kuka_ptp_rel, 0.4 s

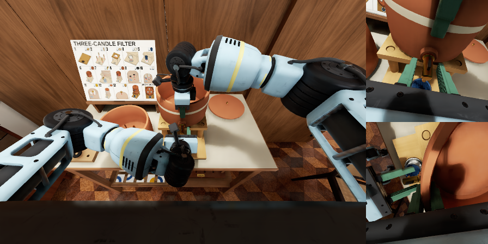R joints 117 10 -90 82 -87 91 -18, 513 2 201, 0 -1 -100, 100 0 0, 13. L joints 97 14 -106 121 4 -103 107, 474 4 138, 90 -3 -43, -3 -100 1, 40. Torso joints 433. Base. Head 0 51. Camera 176 0 558, 63 0 -78, 0 -100 0

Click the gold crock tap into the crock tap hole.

R: PTP_REL {A1 0.03, A2 0.15, A3 -0.06, A4 0.34, A5 -0.29, A6 -0.21, A7 0.22}
R: GRIP(33.4)
L: PTP_REL {A1 -0.19, A2 -0.36, A3 0.52, A4 2.19, A5 0.15, A6 -2.61, A7 -0.25}
